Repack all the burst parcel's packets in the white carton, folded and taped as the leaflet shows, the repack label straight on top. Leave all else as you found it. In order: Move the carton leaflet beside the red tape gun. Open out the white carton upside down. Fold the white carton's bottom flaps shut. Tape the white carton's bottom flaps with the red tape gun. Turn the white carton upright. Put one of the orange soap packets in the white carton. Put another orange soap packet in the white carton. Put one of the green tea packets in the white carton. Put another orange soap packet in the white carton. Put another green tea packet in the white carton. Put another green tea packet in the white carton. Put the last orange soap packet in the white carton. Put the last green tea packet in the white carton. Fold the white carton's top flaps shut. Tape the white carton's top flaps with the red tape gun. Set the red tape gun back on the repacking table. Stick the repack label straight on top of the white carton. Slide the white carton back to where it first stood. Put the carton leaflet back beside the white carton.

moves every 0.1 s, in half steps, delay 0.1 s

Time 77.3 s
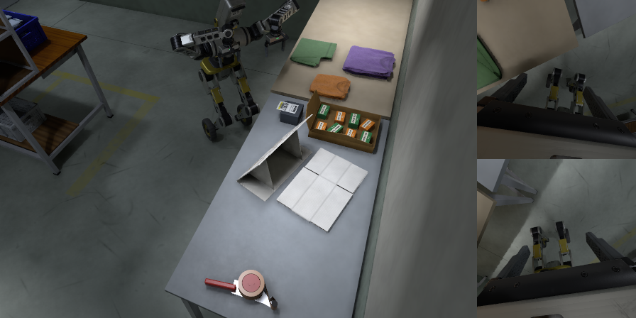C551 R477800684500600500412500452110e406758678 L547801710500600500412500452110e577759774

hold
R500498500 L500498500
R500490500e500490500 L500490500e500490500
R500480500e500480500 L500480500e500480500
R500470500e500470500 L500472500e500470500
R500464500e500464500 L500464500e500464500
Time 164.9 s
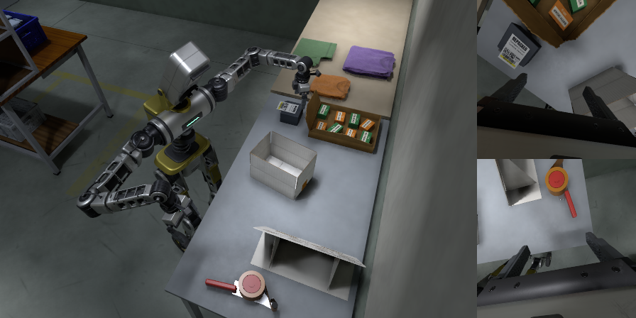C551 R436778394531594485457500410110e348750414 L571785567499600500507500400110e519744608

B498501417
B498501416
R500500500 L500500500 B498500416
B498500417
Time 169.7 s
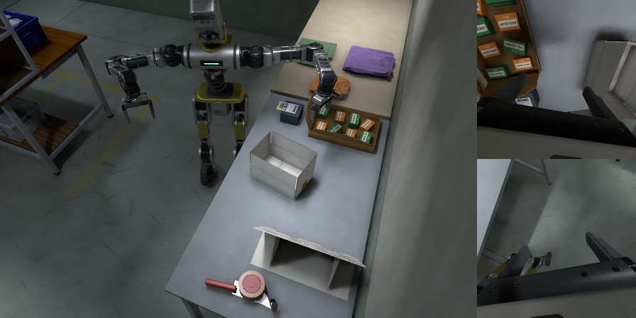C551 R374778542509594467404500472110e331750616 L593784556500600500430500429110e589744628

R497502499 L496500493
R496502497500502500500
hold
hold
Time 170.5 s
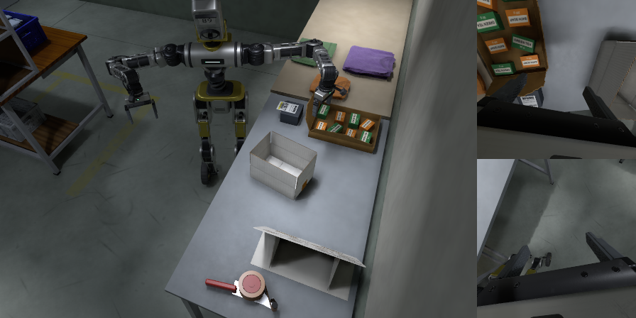C551 R375778542510594467404500471110e331750616 L594784558500600500431500428110e589744629

B509500520
B517501539
R503502496 L502502499 B524501553
B527501559
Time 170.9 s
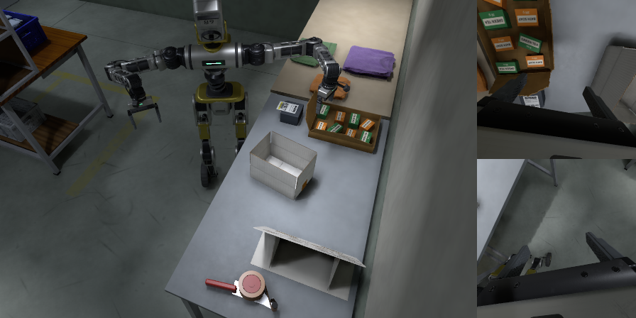C551 R386778527513594468408500462110e334750596 L601784566500600500439500421110e590744635

R501500497 B525501555
B520501545
B512501528
hold
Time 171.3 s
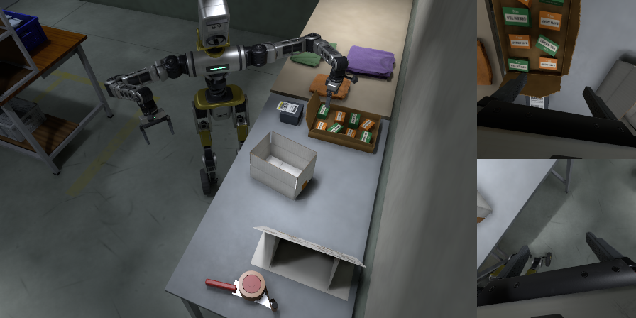C551 R401778509517594471413500450110e340750573 L610785576500600500449500414110e589744643

R497500504 L497498499
hold
R498500501
hold
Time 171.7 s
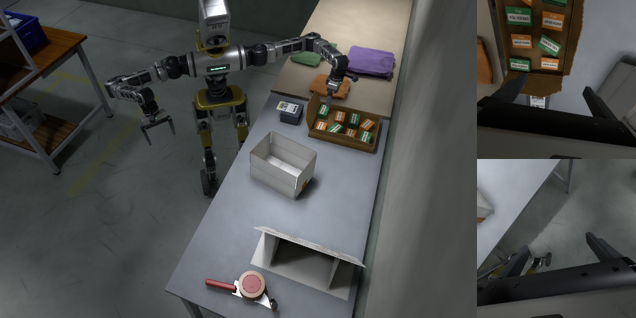C551 R402778509517594470414500450110e341750571 L610784577500600500450500413110e590744644

hold
hold
L533524530500492500496
L564548562500486500491
L579558577500484500500
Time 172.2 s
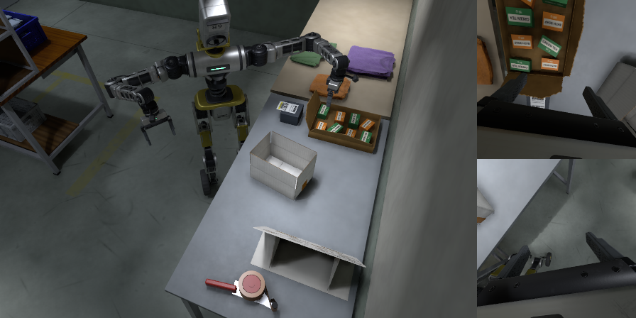C551 R401778509517594471414500449110e341750571 L615788581500600501453500412101e588743648

L576560572499484498500
L568568565499486498500
L561580559500488500497
L552592550500492500500
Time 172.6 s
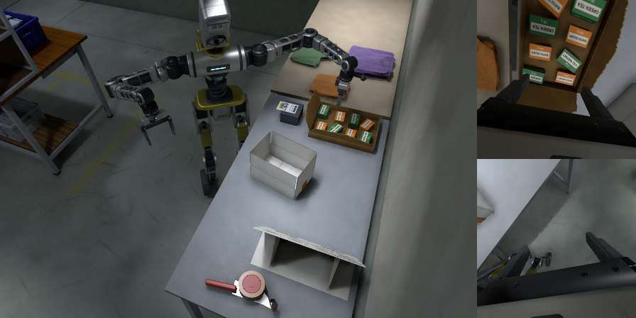C551 R402778509517594470414500449110e341750571 L630802596500600500463500407098e586742653

L542600539e507512487
L536604531
L529600526499500498500
L518562518
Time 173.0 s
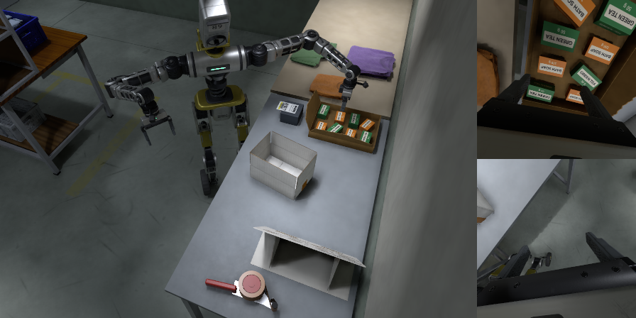C551 R402778509517594470414500449110e341750571 L638821603499600500465500406098e588744650

L505520506
L500500500
hold
L500504500
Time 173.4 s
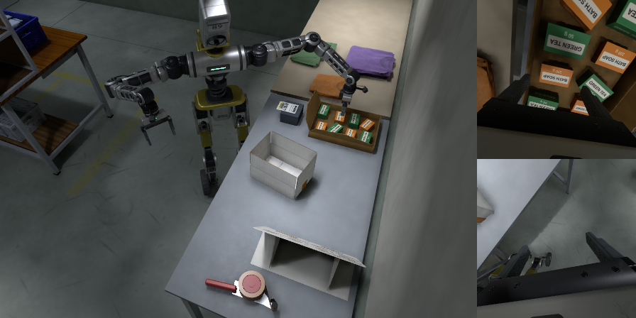C551 R402778509517594470414500449110e341750571 L640829606500600500466500406098e589745647

L499530498
L499558498
L499564498
L500556500
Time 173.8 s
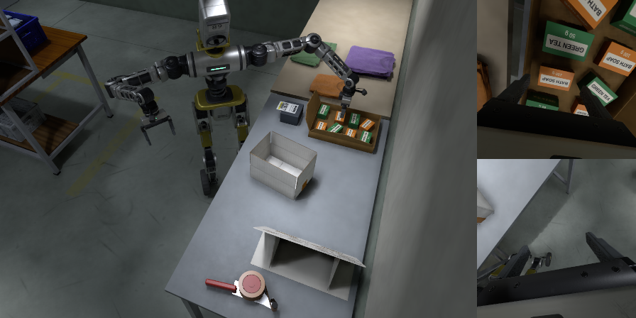C551 R402778509517594470414500449110e341750571 L640837606500600500466500406098e590746642

L500550500
L500544500500500500494
L500530500
L500514500500500500482
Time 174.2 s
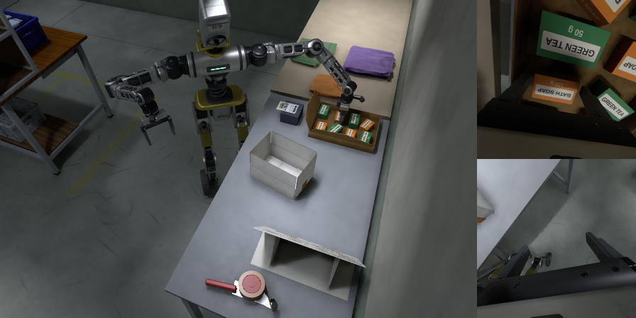C551 R402778509517594470414500449110e341750571 L640848606500600500466500406092e592749635

L500504500
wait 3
L500502500500500500490
hold
hold
L499454498
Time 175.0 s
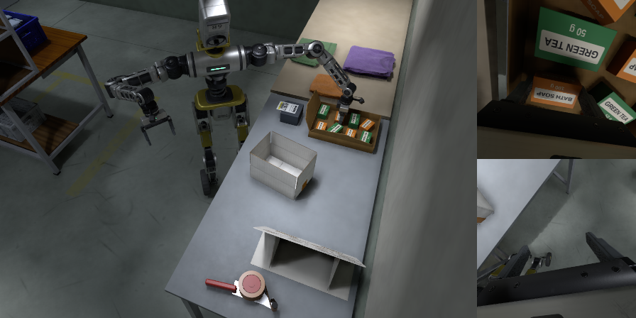C551 R401778509517594470414500449110e341750571 L640848606500600500466500406081e592749635

L495406494
L479382481500502500500
L463382465500504500500
L452384452500506500500e485494546
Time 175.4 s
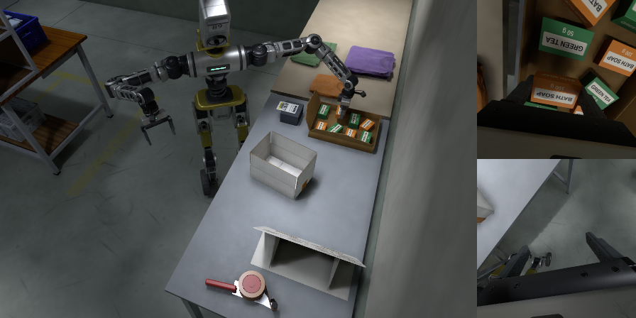C551 R402778509517594470414500450110e341750571 L637829603500600500464500407081e588744648

L445388447500506500500
L438394442500506500500
L430404435501508502500
L420422424501508502500
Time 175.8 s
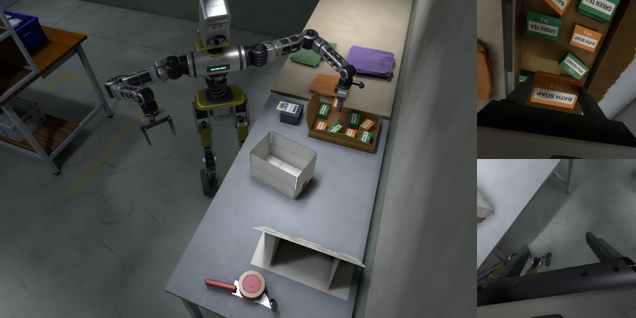C551 R402778509517594470414500450110e341750571 L627809593501600500461500408081e587744652

L412440417501508502500
L407462412500508500500
L403482408500508500500
L400496407500508500500
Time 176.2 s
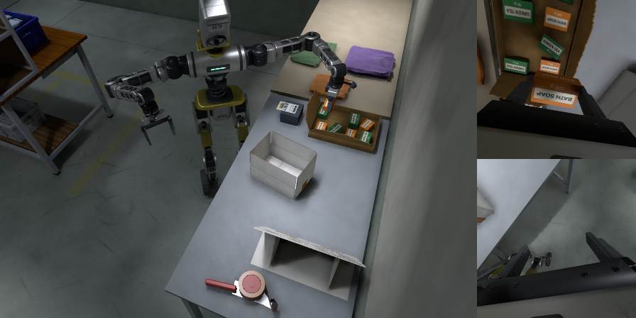C551 R402778509517594470414500449110e341750571 L606795573501600500455501411081e590744641

L400500407499506503500
L403502408499506503500
L403502408498508501500
Re498500501 L402504406500508500500e496504393
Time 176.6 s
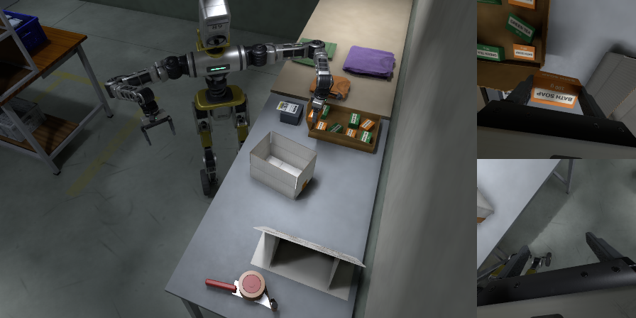C551 R402778509517594470414500449110e341750571 L585795553500600500450500413081e593747621

L400504407500506500500
L402502406498506501500
L403502408498508501500
L403502408498508501500
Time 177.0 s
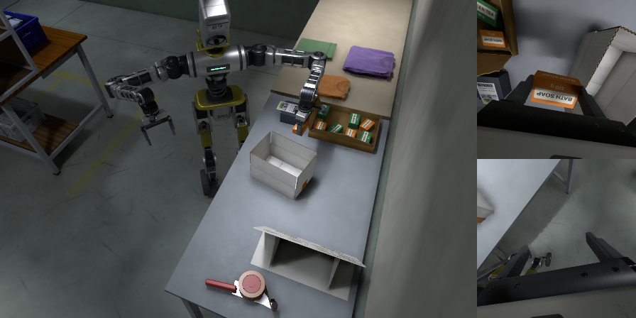C551 R402778509517594470414500450110e341750571 L563796532500600500446500416081e588748596

L401504409500508500500e447498393
L401504409500506500500
L410500413497506499500
L444500445
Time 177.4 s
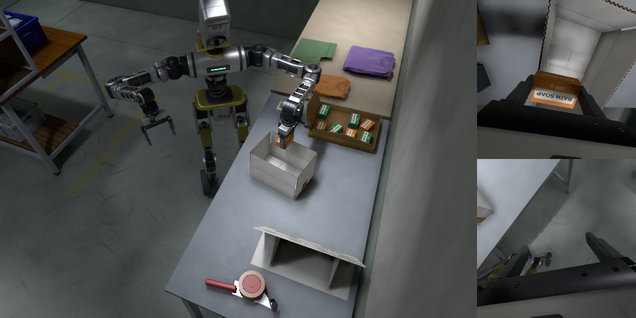C551 R402778509517594470414500449110e342751571 L542797512500600501442501419081e574748573

L479500481498502501500
hold
hold
hold
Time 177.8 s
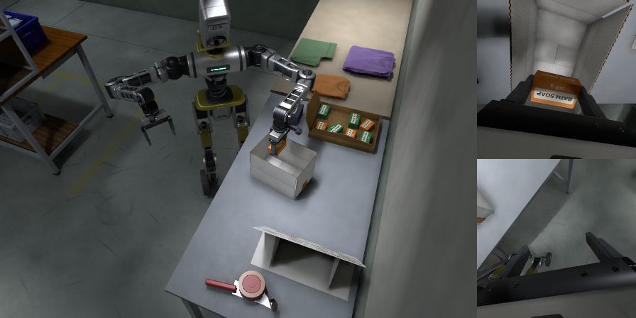C551 R402778509517594470414500449110e342751571 L537797508500600500440500420081e572748571

hold
L503552501
L503604501
L502630499
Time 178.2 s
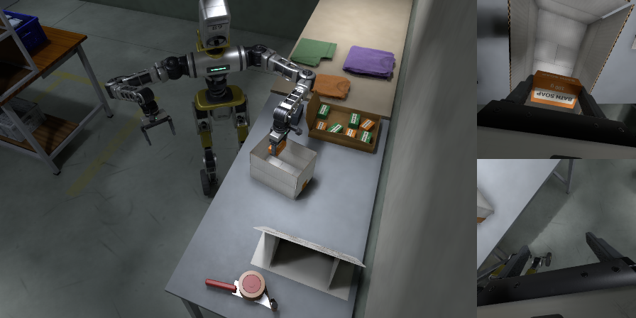C551 R402778509517594470414500449110e342751571 L537801508500600500440500420081e572750571

L499628498e488550499
L498628501e484550499
L500624500e480550496
L500606500
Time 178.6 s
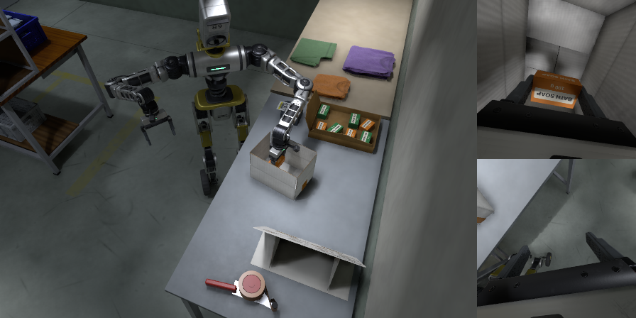C551 R402778509517594470414500450110e341750571 L537833508500600500440500420081e568764571

L500580500
L500546500
L500520500500500500510
hold
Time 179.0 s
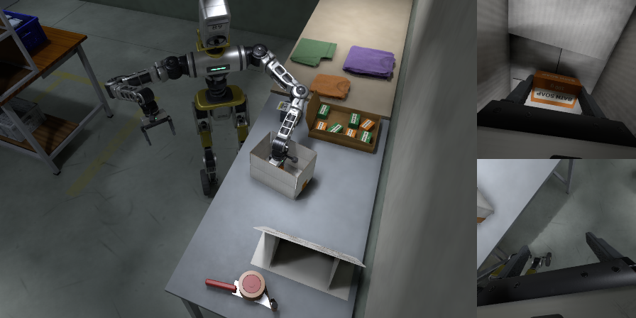C551 R402778509517594470414500449110e341750571 L537847508500600500441500420081e566770570

hold
hold
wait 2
L500454500
L500406500
